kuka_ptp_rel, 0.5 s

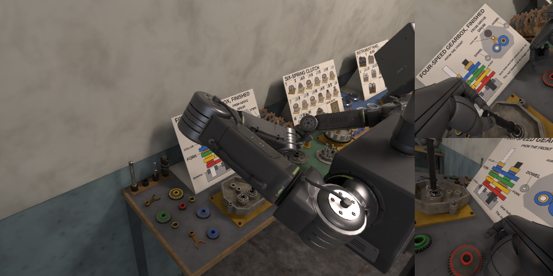R joints 53 64 -78 94 112 -39 -24, 467 -224 50, -27 33 -90, 77 64 0, 47, tips 13 -2 104, 12 80 105, 6 37 63, -8 34 55, -18 33 50. L joints 108 13 -119 125 49 -71 114, 423 -27 174, 4 -1 -100, -98 18 -4, 2, tips 14 -29 105, 14 -50 106, 5 -38 53, -8 -36 47, -19 -35 43. Torso joints 810. Base. Camera -58 611 825, 62 -54 -57, -64 -77 3

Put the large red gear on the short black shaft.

R: PTP_REL {A1 -3.55, A2 -2.07, A3 -0.77, A4 -1.09, A5 -1.21, A6 3.74, A7 -1.32}
L: PTP_REL {A1 -0.68, A2 0.50, A3 -0.65, A4 -0.32, A5 -1.07, A6 0.43, A7 -0.21}
L: GRIP(0.0)
